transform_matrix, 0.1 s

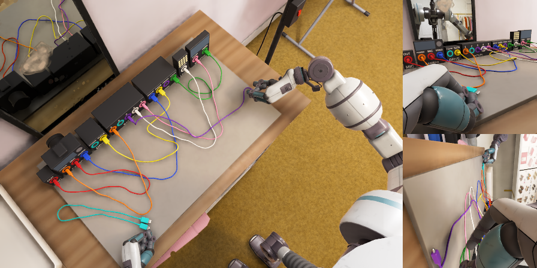R 601 -431 76, 78 13 -62, -13 99 4, 10, tips 22 36 153, 23 80 155, 9 54 92. L 483 238 -6, 14 -55 -82, -94 19 -29, 0, tips 46 -80 126, 29 -56 79, 7 -50 80. Base. Camera 374 84 1095, 22 -22 -95, -70 -71 0
right matrix: -0.615 -0.130 0.778 0.601 -0.048 0.991 0.127 -0.431 -0.787 0.041 -0.615 0.076; gripper: 0.010; thumb: 0.022 0.036 0.153; index: 0.023 0.080 0.155; middle: 0.009 0.054 0.092
left matrix: -0.312 -0.939 0.142 0.483 -0.811 0.186 -0.554 0.238 0.494 -0.288 -0.820 -0.006; gripper: 0.000; thumb: 0.046 -0.080 0.126; index: 0.029 -0.056 0.079; middle: 0.007 -0.050 0.080
base: 0.000 0.000 0.000

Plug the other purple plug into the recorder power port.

right matrix: -0.636 -0.085 0.767 0.595 -0.030 0.996 0.086 -0.447 -0.771 0.031 -0.636 0.067; thumb: 0.022 0.037 0.153; index: 0.024 0.081 0.155; middle: 0.009 0.054 0.093
left matrix: -0.308 -0.941 0.143 0.486 -0.809 0.181 -0.559 0.239 0.500 -0.288 -0.817 -0.018; thumb: 0.038 -0.082 0.126; index: 0.029 -0.055 0.080; middle: 0.007 -0.049 0.081
